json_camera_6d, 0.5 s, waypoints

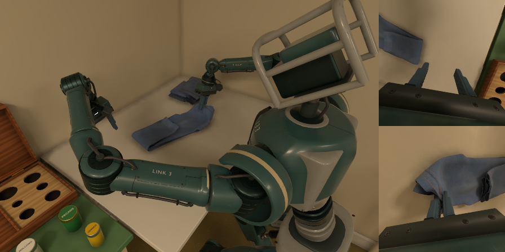R 61 -93 1160, -21 89 41, -68 16 -71, 7. L -290 23 819, 17 66 73, -66 62 -42, 60. Base. Camera 1465, 1 -80 -60
{"right": {"position": [0.061, -0.093, 1.160], "rotation": [0.697, 0.433, -0.572, -0.685, 0.164, -0.710], "gripper": 0.007}, "left": {"position": [-0.290, 0.023, 0.819], "rotation": [0.732, 0.412, -0.542, -0.660, 0.624, -0.418], "gripper": 0.060}, "base": [0.000, 0.000, 0.000]}

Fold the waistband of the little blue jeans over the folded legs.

{"right": {"position": [0.058, -0.096, 1.154], "rotation": [0.697, 0.436, -0.569, -0.682, 0.156, -0.715], "gripper": 0.006}, "left": {"position": [-0.290, 0.023, 0.819], "rotation": [0.732, 0.412, -0.542, -0.660, 0.624, -0.418], "gripper": 0.060}, "base": [-0.001, 0.000, 0.000]}
